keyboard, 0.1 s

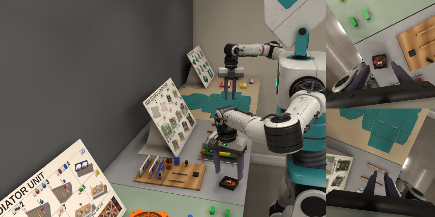R 342 554 1588, 0 100 0, 100 0 -9, 26. L 231 666 1026, 10 98 14, -82 0 57, 80. Base. Camera 722, -1 36 93, 100 3 0

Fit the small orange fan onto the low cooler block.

R> x1 L> f3
